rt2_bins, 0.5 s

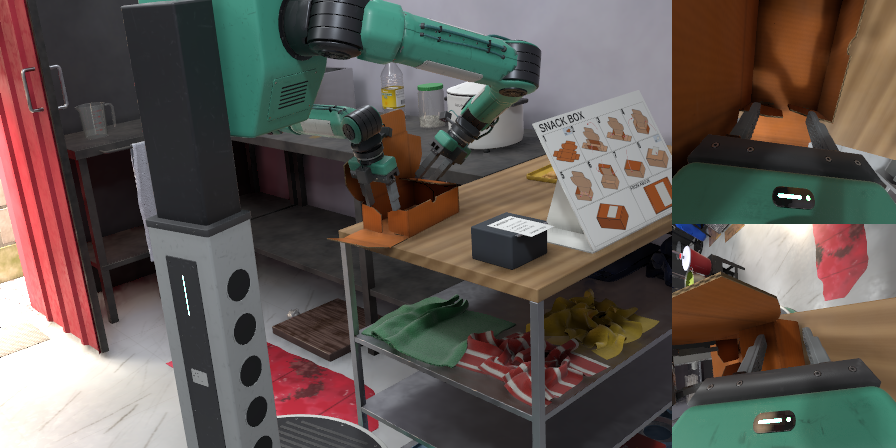R 572 -120 81, -37 56 -74, 87 -8 -49, 54. L 344 -130 78, 25 -2 -97, -11 -99 -1, 68. Base. Camera -1125 -1146 629, 74 59 -32, 59 -80 -10

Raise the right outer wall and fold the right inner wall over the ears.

0 105 130 125 160 67 111 129 128 128 128 128 128 128 98 128 128 128
